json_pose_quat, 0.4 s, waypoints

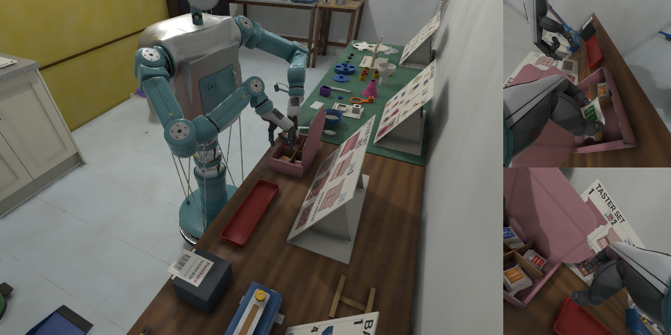R 484 -72 166, 7 -8 -99, 98 19 5, 34, tips 15 13 124, 15 80 125, 6 44 74. L 420 118 102, 10 0 -99, -49 87 -5, 25, tips 15 -17 125, 15 -70 125, 7 -44 70. Base. Camera 910 -791 772, -47 60 -65, 80 60 -2
{"right": {"position": [0.484, -0.072, 0.166], "rotation": [0.052, 0.635, 0.770, -0.007], "gripper": 0.034, "thumb": [0.015, 0.013, 0.124], "index": [0.015, 0.080, 0.125], "middle": [0.006, 0.044, 0.074]}, "left": {"position": [0.420, 0.118, 0.102], "rotation": [0.050, -0.252, 0.966, -0.015], "gripper": 0.025, "thumb": [0.015, -0.017, 0.125], "index": [0.015, -0.070, 0.125], "middle": [0.007, -0.044, 0.070]}, "base": [0.000, 0.000, 0.000]}

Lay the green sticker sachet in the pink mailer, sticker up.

{"left": {"position": [0.421, 0.118, 0.080], "rotation": [0.051, -0.271, 0.961, -0.016], "gripper": 0.010, "thumb": [0.015, -0.019, 0.124], "index": [0.015, -0.067, 0.125]}}
